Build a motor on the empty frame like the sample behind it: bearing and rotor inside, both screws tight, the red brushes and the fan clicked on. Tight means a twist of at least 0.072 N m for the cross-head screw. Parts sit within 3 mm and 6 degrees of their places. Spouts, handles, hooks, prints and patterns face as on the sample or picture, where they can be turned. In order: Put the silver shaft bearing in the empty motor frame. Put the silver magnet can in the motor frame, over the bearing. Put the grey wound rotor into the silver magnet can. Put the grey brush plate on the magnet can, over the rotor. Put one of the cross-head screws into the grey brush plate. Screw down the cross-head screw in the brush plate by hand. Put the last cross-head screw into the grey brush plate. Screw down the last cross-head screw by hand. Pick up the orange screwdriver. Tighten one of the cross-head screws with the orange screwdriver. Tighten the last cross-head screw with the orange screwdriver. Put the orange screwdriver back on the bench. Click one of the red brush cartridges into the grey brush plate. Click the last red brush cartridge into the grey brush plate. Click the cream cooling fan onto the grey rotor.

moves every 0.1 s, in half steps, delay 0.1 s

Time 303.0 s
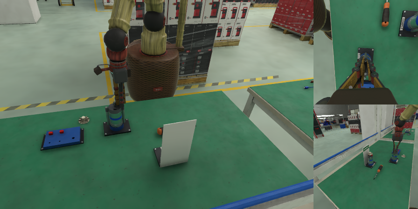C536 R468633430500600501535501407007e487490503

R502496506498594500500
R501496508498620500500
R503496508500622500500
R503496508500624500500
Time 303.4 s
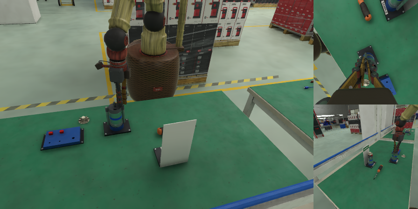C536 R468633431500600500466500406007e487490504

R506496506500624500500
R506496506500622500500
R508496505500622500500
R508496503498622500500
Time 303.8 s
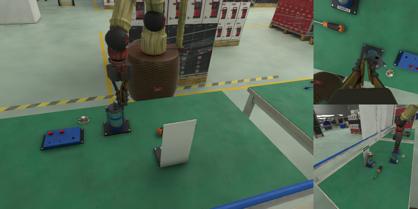C536 R469633432500600501407500463007e488489505

R508496503498622500500
R508496501498622500500
R508496499500622500500
R508496499498622500500
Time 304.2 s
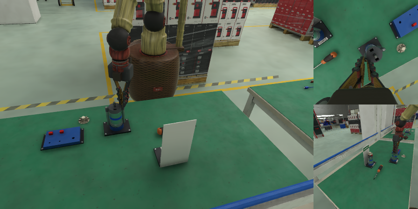C536 R470633432499600501411499545007e489489505

R506496496498622500500
R506496496498622500500
R504496496498622498500
R502496494498622500500
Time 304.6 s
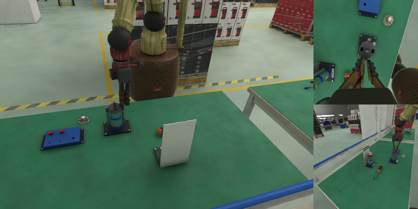C536 R471633431500600501474499597007e489490504

R502496494498622500500
R500496494498622500500
R498496496498622500500
R498496496498622500500
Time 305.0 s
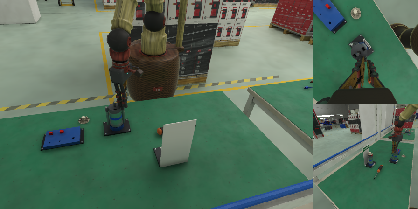C536 R470633429500600501555499584007e488490503

R496496496498622502510
R496496498498622502506
R496496500498614502500
R498496500498574500500
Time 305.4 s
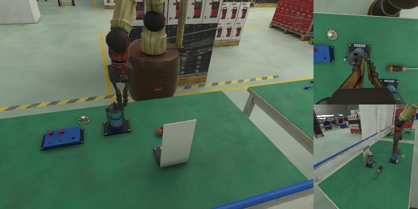C536 R469633429500600501599500516007e488490503

R500494500500532500500
R502496502500506500500
hold
hold
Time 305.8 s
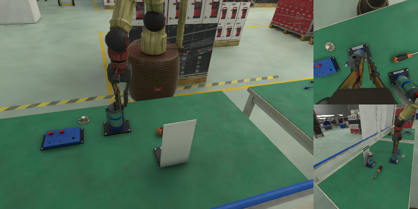C536 R469633428500600501600500502013e488490503

hold
hold
R504498502500452500500
R506498504500406500500
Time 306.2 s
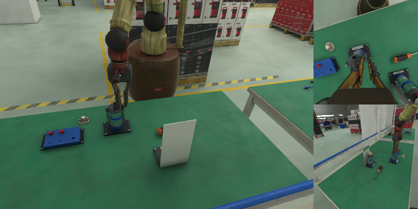C536 R470633429500600501599500512013e488490503

R508498505500380500500
R506498506500380500500
R505498508500378500500
R505496508500378500500
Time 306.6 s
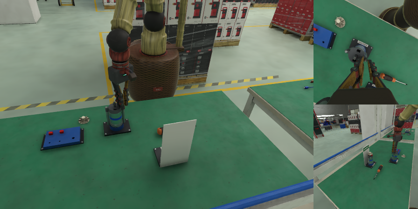C536 R470633429500600501558499581013e489490503

R503496508500378500500
R501496508500378500500
R501498510500378500500
R499496510500378500500
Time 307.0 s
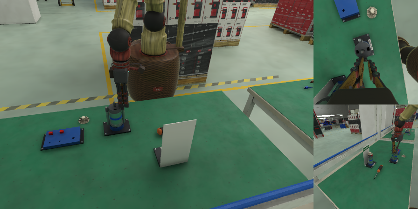C536 R471633430500600500478500598013e489490504

R497496510500378500500
R496496506500378500500
R496498506500378500500
R496498504500378500500
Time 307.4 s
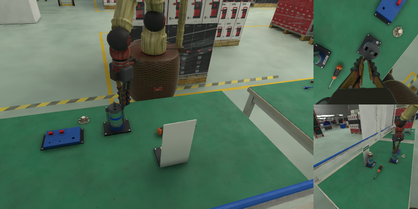C536 R470633432500600500412500548013e488489505

R496496504500378500500
R496496504500378500500
R496496502500378502500
R496496500500378502500
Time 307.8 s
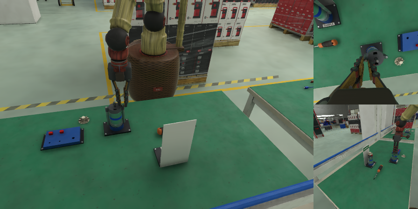C536 R469633432500600500406500467013e488489505

R496496498500378500500
R496496498500378500500
R496498496500378500500
R498498496500378500486
